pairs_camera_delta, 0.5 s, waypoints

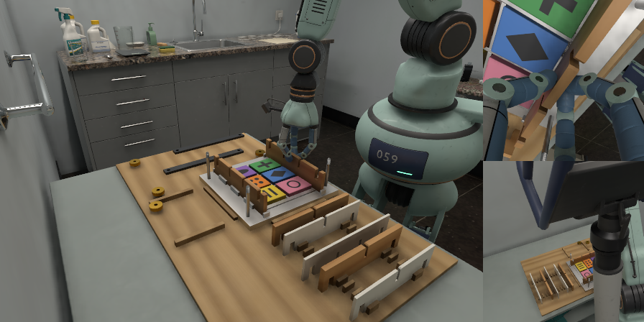R 139 -14 823, -4 90 42, 85 -19 49, 5, tips 0 -15 147, 6 6 144, -6 6 144. Base. Camera 446, -1 -89 -46

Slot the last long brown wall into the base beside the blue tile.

position x=-6 y=-11 z=-10 rotation rx=+5.3 ry=+5.5 rz=-9.5 grip=-5 thumb thumb_x=+0 thumb_y=+12 thumb_z=-6 index index_x=-8 index_y=-7 index_z=-5 middle middle_x=+9 middle_y=-8 middle_z=-6 | base forward=+0 left=+0 turn_left=+0.0
